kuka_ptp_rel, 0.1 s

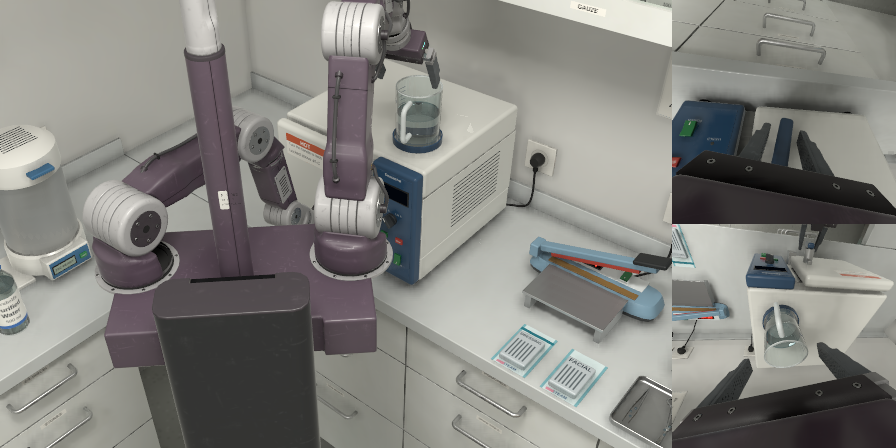R joints 16 4 103 -10 40 18, 480 -340 528, 48 -26 -84, 47 88 0, 110. L joints -41 79 88 8 -33 -16, 495 -168 109, 58 -41 -71, 70 69 17, 46. Torso joints 924. Camera -985 -134 1283, 79 -2 -61, -5 -100 -3

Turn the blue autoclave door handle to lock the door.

R: PTP_REL {A1 -0.01, A2 0.07, A3 -0.07, A4 -0.01, A5 0.02, A6 0.01}
L: PTP_REL {A1 0.00, A2 0.10, A3 -0.35, A4 0.07, A5 0.38, A6 -0.09}
L: GRIP(19.4)
